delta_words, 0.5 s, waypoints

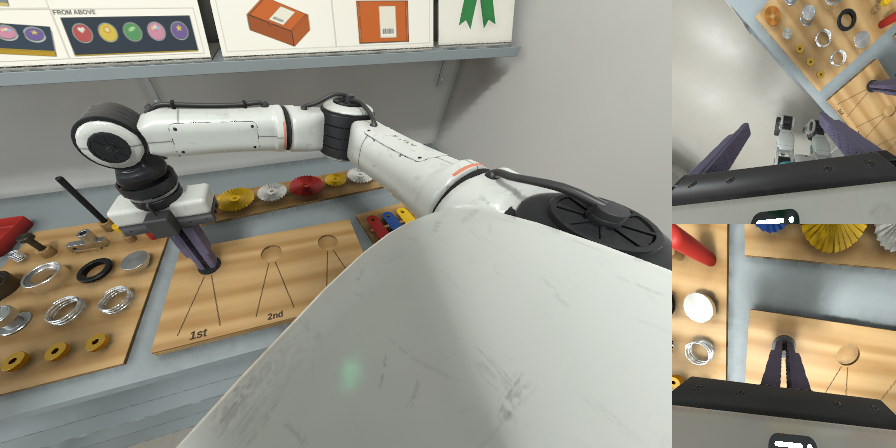R -263 377 262, 0 100 0, 97 0 25, 8. L -367 167 -43, 0 100 0, 35 0 94, 128. Base. Head -52 46. Camera 414, 0 72 70, 100 0 0

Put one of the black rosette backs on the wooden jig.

R down 1 open 17 B500500500 E500500
